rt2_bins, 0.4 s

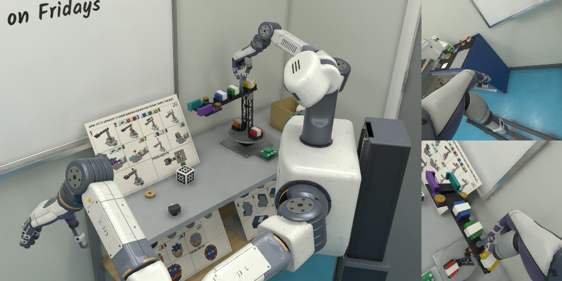R 326 -751 339, -2 -5 -100, 99 -14 -1, 3, tips 15 35 124, 16 60 125, 7 45 63, -10 43 55, -22 42 51. L 599 309 332, 0 0 -100, -100 0 0, 96, tips 15 12 123, 21 -106 124, 4 -106 125, -13 -107 122, -28 -104 102. Base. Camera 121 1047 1039, 16 -86 -48, -98 -19 1

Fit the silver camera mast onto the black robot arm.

0 128 128 121 128 128 128 255 128 128 128 128 128 128 128 128 128 128 128 128 128 128 128 128 128 128 128 128 128 0 128 128 128 128 128 128 128 128 128 128 128 128 128 128 128 128 128 128
